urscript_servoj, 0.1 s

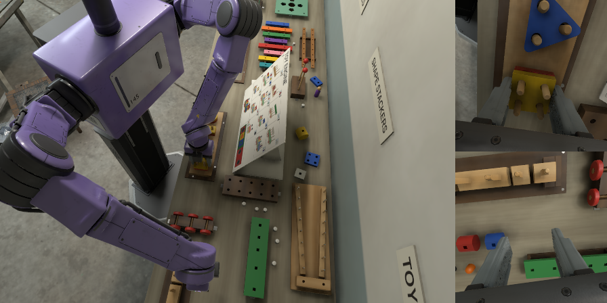R joints 132 24 8 94 -20 -50 -3, 530 -321 152, 0 0 -100, -48 88 0, 56. L joints 118 -12 40 117 -73 -35 54, 294 -3 46, 0 0 -100, 91 40 0, 51. Torso joints 817. Base. Camera 623 -356 950, -26 42 -87, 85 53 1
servoj([2.3070, 0.4194, 0.1408, 1.6335, -0.3529, -0.8728, -0.0461]) # right
rq_move(104) # right
servoj([2.0538, -0.2078, 0.6999, 2.0413, -1.2792, -0.6116, 0.9466]) # left
rq_move(117) # left
set_torso([0.817])
set_base([0.000, 0.000, 0.0000])

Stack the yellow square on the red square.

servoj([2.3063, 0.4197, 0.1412, 1.6323, -0.3525, -0.8737, -0.0464]) # right
servoj([2.0519, -0.2101, 0.6981, 2.0391, -1.2824, -0.6099, 0.9487]) # left
rq_move(144) # left
set_base([0.000, 0.000, 0.0002])
